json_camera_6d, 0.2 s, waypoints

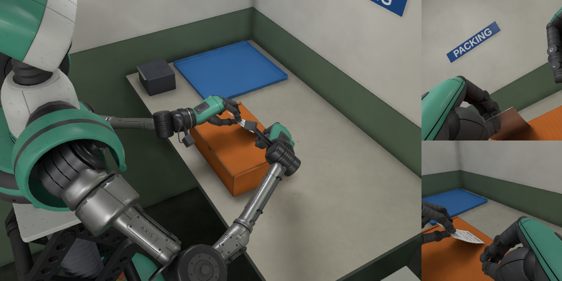R 135 5 1158, -39 23 89, 58 -69 43, 0, tips 15 41 124, 24 50 126, 6 49 125, -10 42 60, -22 40 55. L 73 -61 1244, 71 30 63, -55 80 25, 0, tips 15 -43 123, 23 -53 125, 6 -54 124, -10 -43 56, -22 -42 51. Base. Camera 957, -1 -73 -68
{"right": {"position": [0.135, 0.005, 1.158], "rotation": [-0.710, -0.691, -0.136, 0.584, -0.685, 0.435], "gripper": 0.000, "thumb": [0.015, 0.041, 0.124], "index": [0.024, 0.050, 0.126], "middle": [0.006, 0.049, 0.125], "ring": [-0.010, 0.042, 0.060], "little": [-0.022, 0.040, 0.055]}, "left": {"position": [0.073, -0.061, 1.244], "rotation": [0.431, 0.525, -0.734, -0.551, 0.797, 0.246], "gripper": 0.000, "thumb": [0.015, -0.043, 0.123], "index": [0.023, -0.053, 0.125], "middle": [0.006, -0.054, 0.124], "ring": [-0.010, -0.043, 0.056], "little": [-0.022, -0.042, 0.051]}, "base": [0.000, 0.000, 0.000]}

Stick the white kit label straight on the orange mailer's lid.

{"right": {"position": [0.135, -0.010, 1.191], "rotation": [-0.710, -0.691, -0.135, 0.584, -0.686, 0.435], "gripper": 0.000, "thumb": [0.014, 0.044, 0.123], "index": [0.023, 0.049, 0.124], "middle": [0.006, 0.049, 0.124], "ring": [-0.010, 0.041, 0.060], "little": [-0.021, 0.040, 0.054]}, "left": {"position": [0.061, -0.046, 1.250], "rotation": [0.431, 0.524, -0.735, -0.551, 0.797, 0.245], "gripper": 0.000, "thumb": [0.016, -0.055, 0.118], "index": [0.022, -0.046, 0.122], "middle": [0.006, -0.048, 0.120], "ring": [-0.010, -0.043, 0.056], "little": [-0.021, -0.041, 0.051]}, "base": [0.000, 0.000, 0.000]}
